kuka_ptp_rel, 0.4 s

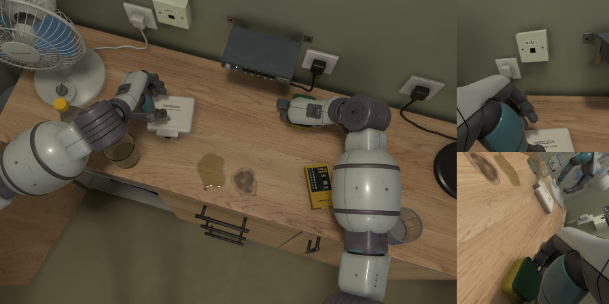R joints 56 50 -16 80 88 -72 -95, 787 -473 830, 46 -3 -89, 8 100 1, 53, tips 21 20 154, 30 94 155, 6 92 155. L joints 72 19 -53 109 15 -87 80, 750 -90 911, 15 -35 -92, -97 -25 -7, 40, tips 21 -28 153, 30 -88 154, 5 -88 154. Torso joints 439. Camera 322 -309 1845, 31 3 -95, 8 -100 0

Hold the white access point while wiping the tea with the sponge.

R: GRIP(10.6)
R: SET_thumb({thumb_x 2.2, thumb_y 33.6, thumb_z -6.7})
R: SET_index({index_x 0.0, index_y -16.2, index_z -3.9})
R: SET_middle({middle_x 0.0, middle_y -7.7, middle_z -2.9})
L: GRIP(40.1)
